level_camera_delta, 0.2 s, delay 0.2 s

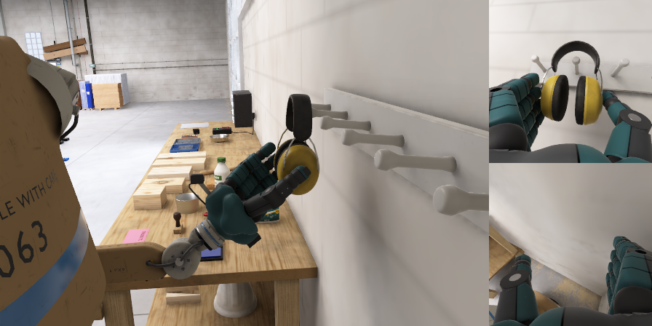R 89 550 137, 70 50 51, 52 12 -84, 156, tips 0 -96 181, 43 93 184, 14 93 184, -14 93 184, -43 93 184. L 74 225 784, 79 -57 21, 17 -12 -98, 120, tips 0 75 181, 43 -70 184, 14 -70 184, -14 -70 184, -43 -70 184. Camera 1519, -1 25 97, 100 4 0

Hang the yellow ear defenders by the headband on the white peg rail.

R500500500500500500500 L548508502500500500485t500473502i500511501m500511501r500513501l500511501
